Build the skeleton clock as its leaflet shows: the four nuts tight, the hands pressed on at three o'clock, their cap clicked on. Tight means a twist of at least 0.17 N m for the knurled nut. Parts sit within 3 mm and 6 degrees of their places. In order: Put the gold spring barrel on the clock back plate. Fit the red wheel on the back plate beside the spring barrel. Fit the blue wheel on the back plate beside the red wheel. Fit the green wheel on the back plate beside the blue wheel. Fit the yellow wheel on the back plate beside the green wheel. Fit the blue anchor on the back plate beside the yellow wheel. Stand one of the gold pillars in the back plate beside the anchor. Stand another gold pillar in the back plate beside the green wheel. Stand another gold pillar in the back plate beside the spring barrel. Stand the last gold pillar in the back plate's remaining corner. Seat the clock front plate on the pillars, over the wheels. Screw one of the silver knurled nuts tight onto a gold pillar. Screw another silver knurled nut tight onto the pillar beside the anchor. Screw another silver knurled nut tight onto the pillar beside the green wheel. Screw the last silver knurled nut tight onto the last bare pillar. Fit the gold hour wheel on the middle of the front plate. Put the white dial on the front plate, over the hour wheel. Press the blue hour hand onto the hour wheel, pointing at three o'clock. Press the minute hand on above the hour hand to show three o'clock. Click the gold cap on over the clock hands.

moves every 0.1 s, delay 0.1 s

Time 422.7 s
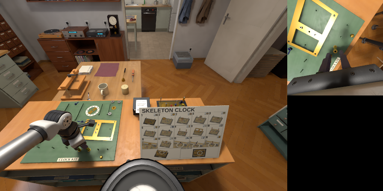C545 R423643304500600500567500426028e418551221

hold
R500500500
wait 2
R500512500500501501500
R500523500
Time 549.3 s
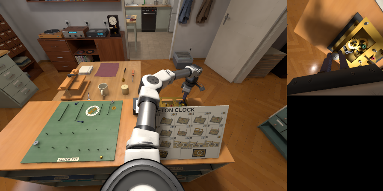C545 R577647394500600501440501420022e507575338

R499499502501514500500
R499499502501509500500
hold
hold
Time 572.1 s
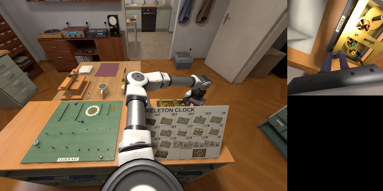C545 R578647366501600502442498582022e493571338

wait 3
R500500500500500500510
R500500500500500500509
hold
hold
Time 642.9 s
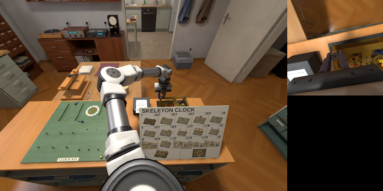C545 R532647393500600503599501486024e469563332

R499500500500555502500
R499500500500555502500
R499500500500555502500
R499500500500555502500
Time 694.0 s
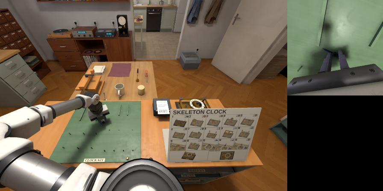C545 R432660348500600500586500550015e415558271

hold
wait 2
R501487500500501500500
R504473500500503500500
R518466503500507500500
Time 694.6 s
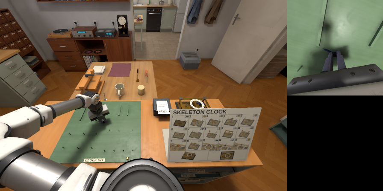C545 R432659348500600500587500550013e415557271

R534470505500511500500
R548479508500513500500
R554488509500513500500
R556493510500514500500
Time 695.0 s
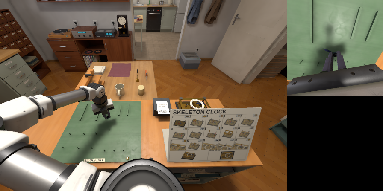C545 R447646351500600500593500536013e419549276

R556494510500514500500
R556494509500514500500
R556494509500513500500
R557494509500513500500
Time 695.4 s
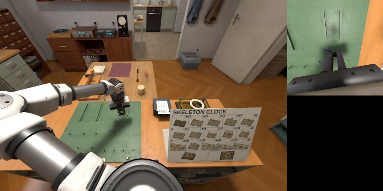C545 R468644355500600500598500519013e423548286

R557494510500513500500
R556494510500514500500
R556493510500514500500
R556493509500513499500
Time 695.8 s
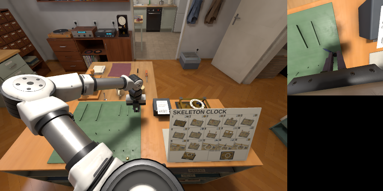C545 R491642359499600500600501500013e432548301

R556494509500513499500
R556494510500514500500
R557494510501514500500
R557494510501513500500
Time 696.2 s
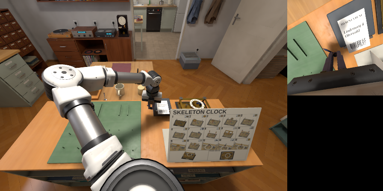C545 R518639364499600500598501478013e449550318

R556494510500513500500
R556493510500514500500
R556494510500514499500
R556494509501513499500
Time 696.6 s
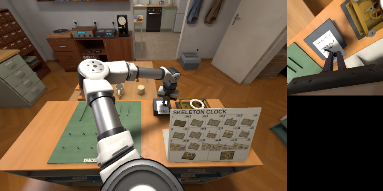C545 R538636367499600500592501462013e462552326

R556494510501513500500
R556494510501514500500
R557494510500514500500
R557494510500513499500
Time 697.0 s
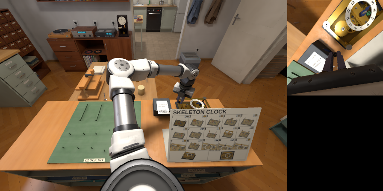C545 R565633372500600501582501443013e487556335

R556494509500513499500
R551496509501512500500
R545499508501511500500
R531506506501508500500
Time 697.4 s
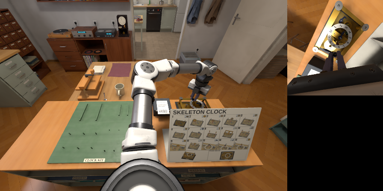C545 R585631375500600500572500430013e504560337

R518511504501506499500
R508510502
R503505501500501500500
R501501500
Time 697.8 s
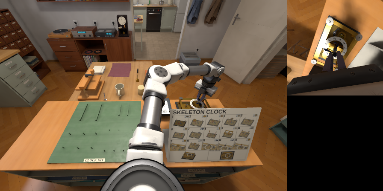C545 R594634377500600501565501424013e514564336

hold
hold
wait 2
R500501500
R500503500
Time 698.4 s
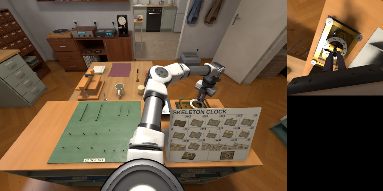C545 R594635377500600501565501424013e514564336

R500506500
R500506500
R500506500
R500506500
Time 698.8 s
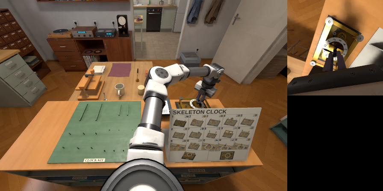C545 R594637377500600501565501424013e514565337

R500507500
R500507500
R500506500
R500506500
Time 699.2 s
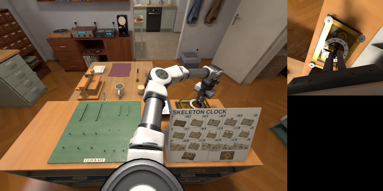C545 R594639377500600501565501424013e514566337

R500506500
R500504500
R500500500
hold
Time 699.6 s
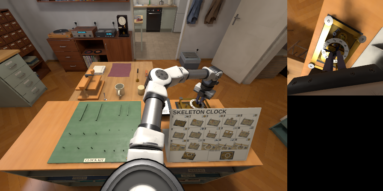C545 R594640377500600501565501424013e515567337

hold
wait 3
R500503500
R500506500
R500509500
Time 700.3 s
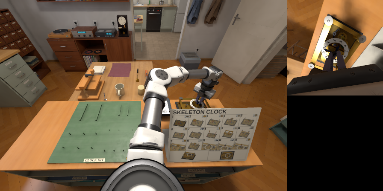C545 R594640377500600501565501424013e514567337

R500512500
R500513500
hold
R500505500
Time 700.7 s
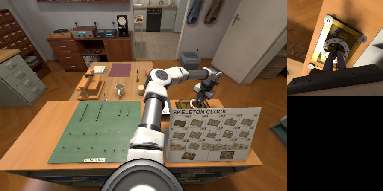C545 R594641377500600502565501424013e515567337

R500501500
R500498500
R500497500
R501496500
hold
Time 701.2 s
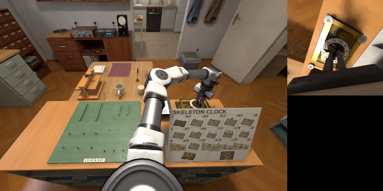C545 R594641377500600501565501424013e514567337

hold
R500499500
hold
hold
hold
R500500500
hold
hold
hold
R500500500500500500510
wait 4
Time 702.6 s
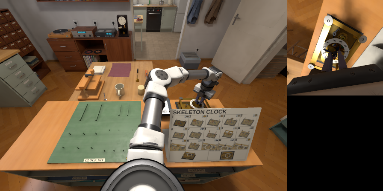C545 R594641377500600501565501424023e514567337

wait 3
R500491500
R500482500
R500478500
R500483500
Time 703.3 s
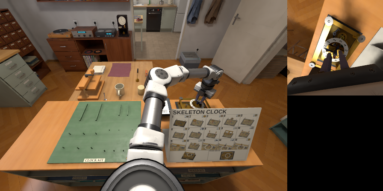C545 R594638377500600501565501424023e514565337

R500490500
hold
hold
hold
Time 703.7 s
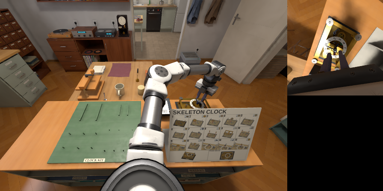C545 R594633377500600501565501424023e514563336

hold
R499500500 B500499500
R497500500 B500497500
R495500500 B500495500
R494500500 B500493500
R492500500 B500492500
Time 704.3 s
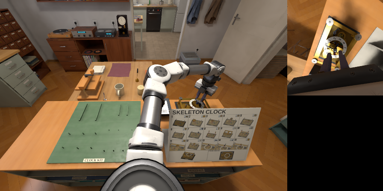C545 R593633377500600501565501424023e512563337

R490500500 B501491500
R489500499 B501489500
R488500500 B500488500
R486500500 B500487499
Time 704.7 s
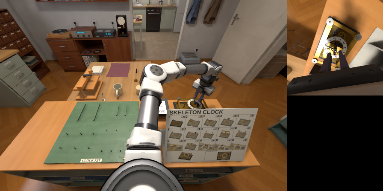C545 R589633377500600501565501424023e509562337

R485500499 B500486499
R484500499 B501485500
R485501500 B501484500
R484499500 B501483500
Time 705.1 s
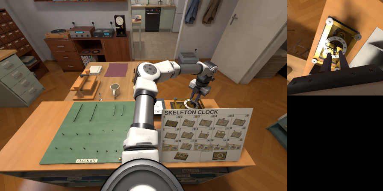C545 R582633376500600501565501424023e502561337

R483499499 B500483500
R482500499 B500483500
R482500499 B500483499
R482500499 B501482499
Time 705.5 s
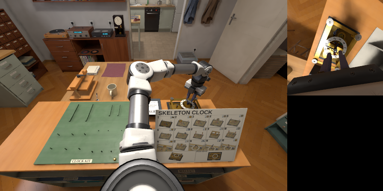C545 R575633376500600501565501424023e495559337

R482500499 B501482500
R483500499 B501483500
R483500499 B500484500
R484500499 B500484500
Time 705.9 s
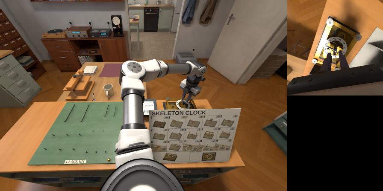C545 R569633376500600501565501424023e489558336

R485500500 B500485500
R486500500500499500500 B501486499
R487500500 B501487499
R488500499 B501488500
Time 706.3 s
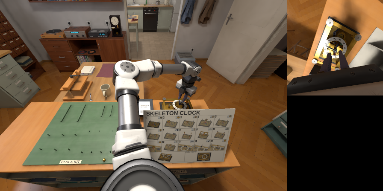C545 R562633376500600501565501424023e483558335

R490500499 B500489500
R490500499 B500491500
R492500499 B500492500
R493500500 B500494500
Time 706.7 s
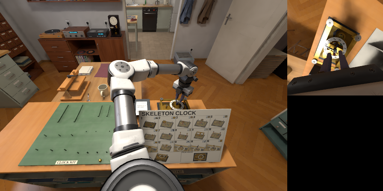C545 R557633375500600501565501424023e479557334

R495500500 B500495500
hold
R499499500
hold
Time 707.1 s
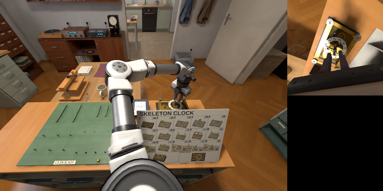C545 R556633375500600501566501424023e477557333

hold
hold
R491494499500500500503
R479489497
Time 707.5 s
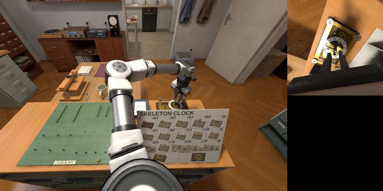C545 R556633375500600501565501424023e477557333

R463493495
R453501494
R447505493
R446506493
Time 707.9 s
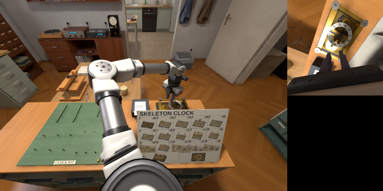C545 R537631373500600501565501424026e461554326

R445506492
R445506492
R445506491
R446507489
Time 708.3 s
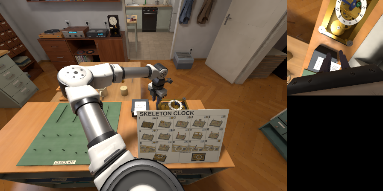C545 R517633370500600501565501424026e448553319

R447507485
R449507481
R450507477
R452507474
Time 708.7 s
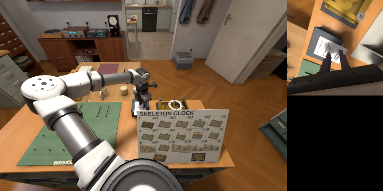C545 R495636363500600501565501424026e434553305

R455507470500499500500
R457507466
R460507462
R463506460
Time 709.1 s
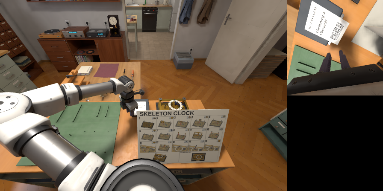C545 R476639350500600501566501425026e422552287

R466506457
R468507455
R470507453
R472507453
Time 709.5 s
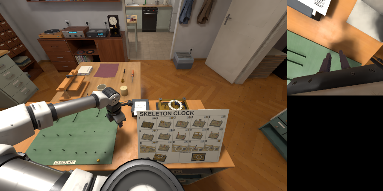C545 R462642331499600501566501425026e415550265

R473506452e496506439
R474506452e497515433
R474506452
R474507453
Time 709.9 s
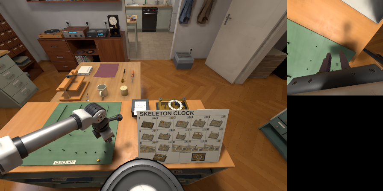C545 R451645311500600501566501425026e413552240

R476507457
R480508463
R486510474
R491512484e506497488
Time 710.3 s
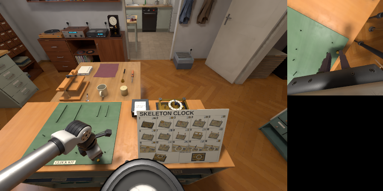C545 R442648294499600500566501425026e419551217

R496510493500500499500e502496497
R498505497
R499502499
hold
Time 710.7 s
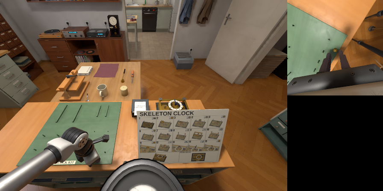C545 R440651291500600500566500425026e420551214

R500500500
hold
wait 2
R500511500
R500522500
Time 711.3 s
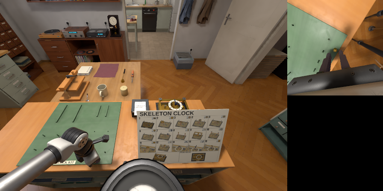C545 R440652291500600500566500425026e420551214

R500524500
R500519500
R500510500
hold
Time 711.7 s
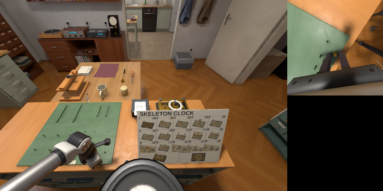C545 R440661291500600500566500425026e418557216

hold
R500500500
R500500500500500500474
hold
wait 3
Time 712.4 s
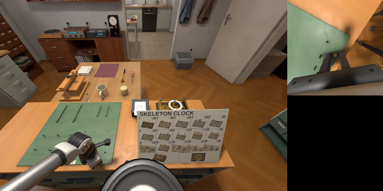C545 R440661291500600500566500425015e418557216

hold
hold
hold
R500488500
R501474502
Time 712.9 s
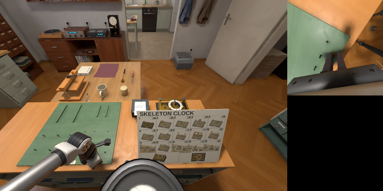C545 R440661291500600500566500425013e418557216

R506463509e506480501
R511460519500501500500e500496507
R517467532e490505522
R522477541500501500500
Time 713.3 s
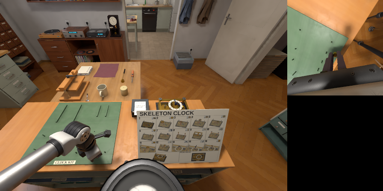C545 R443645297500600500566500425013e419551216

R525487547500501500500
R526492548500501500500
R527495548500501500500
R527496549
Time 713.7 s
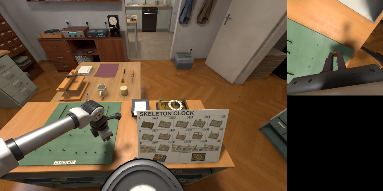C545 R455640318500600500565500424013e413553244

R528496549500501500500
R529496547
R530496546501501500500
R532496544501502499500
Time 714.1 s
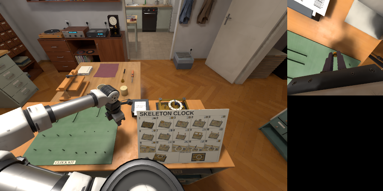C545 R465638336500600500564500423013e414554263

R535495542
R538495540
R542495536501501500500
R544496533
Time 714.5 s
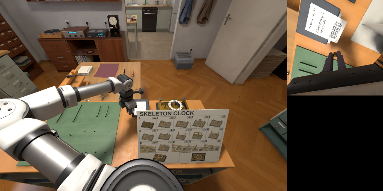C545 R480636353500600500562500422013e420555285

R546496529501501500500
R548496525500501500500
R551495521500501500500
R552495518500501500500
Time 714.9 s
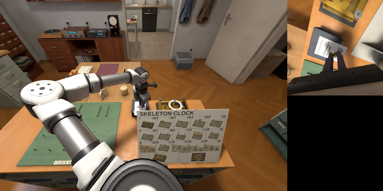C545 R502634366500600500561500421013e435556308

R553496514501501500500
R554496510501501500500
R555496508
R555496507500501500500
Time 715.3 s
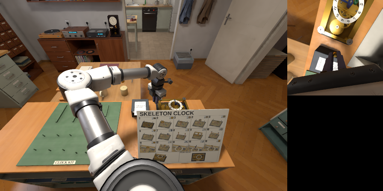C545 R522633370500600501560501420013e447556318

R554496507500502500500
R553496507
R549498506
R543500505
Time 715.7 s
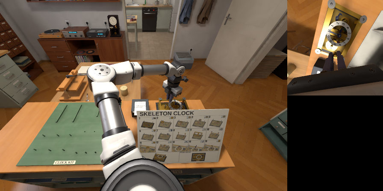C545 R544631373500600501559501419013e464557329

R530506504501501499500
R517511503
R507510501
R503505500500500500500
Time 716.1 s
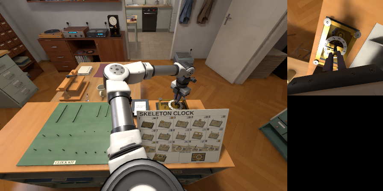C545 R555634375500600502558501419013e475560333

hold
hold
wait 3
R500501501
R500503501
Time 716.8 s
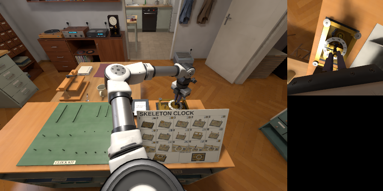C545 R556635375500600502558501419013e476560334

R499506500
R499506500
R499506500
R500506500
